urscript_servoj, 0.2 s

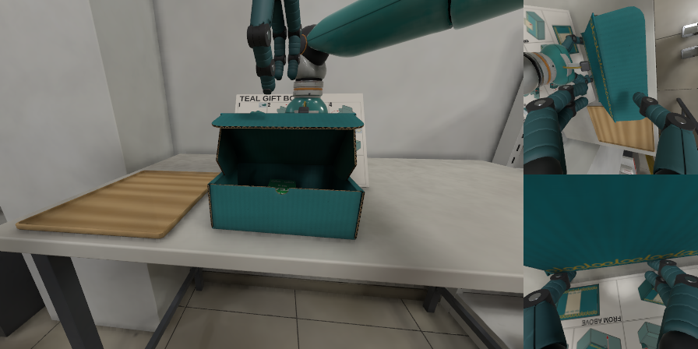R joints 109 27 -80 47 94 -84 -39, 640 -45 77, 5 1 -100, 13 99 2, 100, tips 0 -59 146, 12 59 146, -12 58 147. L joints 141 50 -97 103 104 -71 64, 499 14 245, 33 -6 -94, -90 27 -33, 64, tips 0 41 145, 12 -40 146, -12 -41 146. Torso joints 432. Base. Head 5 18. Camera 196 8 193, 95 9 -30, 9 -100 0
servoj([1.9021, 0.4753, -1.3978, 0.8287, 1.6361, -1.4617, -0.6882]) # right
rq_move(52) # right
set_thumb([0.000, -0.059, 0.146]) # right
set_index([0.012, 0.059, 0.146]) # right
set_middle([-0.012, 0.058, 0.147]) # right
servoj([2.4530, 0.8644, -1.6887, 1.7969, 1.8131, -1.2368, 1.1198]) # left
rq_move(126) # left
set_thumb([0.000, 0.041, 0.145]) # left
set_index([0.012, -0.040, 0.146]) # left
set_middle([-0.012, -0.041, 0.146]) # left
set_torso([0.432])
set_base([0.000, 0.000, 0.0000])
set_head([0.0911, 0.3083])

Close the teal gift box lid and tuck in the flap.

servoj([1.9001, 0.4748, -1.3982, 0.8286, 1.6361, -1.4605, -0.6884]) # right
rq_move(53) # right
set_index([0.012, 0.058, 0.147]) # right
set_middle([-0.012, 0.058, 0.146]) # right
servoj([2.4686, 0.8008, -1.7284, 1.6849, 1.7902, -1.2604, 1.3161]) # left
rq_move(125) # left
set_middle([-0.012, -0.041, 0.147]) # left
